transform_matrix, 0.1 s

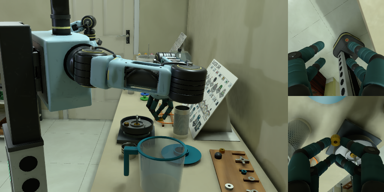R 375 -130 113, 1 15 -99, -100 5 0, 13, tips 19 -15 130, 19 14 130, -19 5 130, -19 -6 130. L 289 391 215, 0 0 -100, 47 -88 0, 42, tips 18 29 131, 19 -29 131, -19 -29 131, -19 29 131. Base. Camera -199 -992 521, 48 82 -31, 87 -50 2
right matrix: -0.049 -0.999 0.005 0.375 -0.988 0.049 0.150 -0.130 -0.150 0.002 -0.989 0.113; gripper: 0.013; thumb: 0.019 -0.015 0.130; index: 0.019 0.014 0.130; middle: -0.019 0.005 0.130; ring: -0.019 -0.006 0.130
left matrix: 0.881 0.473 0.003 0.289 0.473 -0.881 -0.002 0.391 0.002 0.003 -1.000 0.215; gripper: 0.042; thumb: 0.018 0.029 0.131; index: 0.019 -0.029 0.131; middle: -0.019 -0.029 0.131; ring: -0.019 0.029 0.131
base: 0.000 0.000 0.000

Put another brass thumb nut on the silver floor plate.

right matrix: -0.198 -0.980 0.030 0.364 -0.968 0.200 0.154 -0.058 -0.157 0.001 -0.988 0.113; gripper: 0.000; thumb: 0.019 -0.006 0.127; index: 0.019 -0.001 0.124; middle: -0.019 -0.009 0.123; ring: -0.019 0.008 0.123
left matrix: 0.881 0.473 0.003 0.289 0.473 -0.881 -0.004 0.392 0.001 0.005 -1.000 0.215; gripper: 0.043; middle: -0.019 -0.030 0.131
